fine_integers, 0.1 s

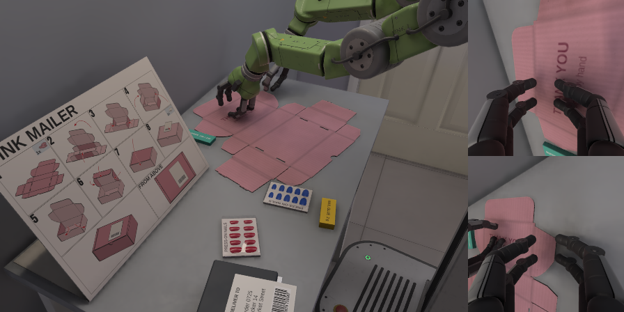R 592 -112 40, 29 39 -88, -2 -91 -41, 30, tips 18 -23 147, 18 23 147, -18 23 146, -18 -23 147. L 620 47 26, 50 -8 -86, -85 13 -50, 28, tips 19 21 146, 18 -23 147, -18 -23 147, -18 21 146. Base. Camera 33 893 612, 45 -66 -60, -83 -56 0
59210,-11236,3979,-26969,1080,-3981,2958,1844,-2293,14662,1842,2264,14676,-1842,2283,14649,-1842,-2267,14675,62032,4695,2575,-17885,20851,-5672,2753,1857,2054,14560,1842,-2299,14674,-1842,-2299,14674,-1842,2126,14613,0,0,0

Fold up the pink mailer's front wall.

59483,-11220,3730,-26969,1087,-3954,2980,1844,-2345,14717,1842,2294,14684,-1842,2225,14632,-1842,-2297,14683,61782,4779,1234,-17909,20843,-5581,4219,1857,3549,14957,1842,-2268,14681,-1842,-2268,14681,-1842,2920,14907,4,12,6
